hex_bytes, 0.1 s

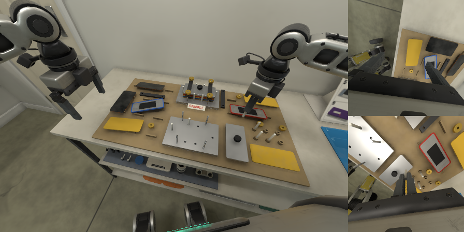R 258 325 312, 1 100 0, 68 0 73, 7. L -264 284 298, -1 100 0, 23 0 97, 110. Base. Head -10 50. Camera 476, 0 76 64, 100 0 0

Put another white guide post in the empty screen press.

9177247F4800800800FFF800800800800800800000800800800800800
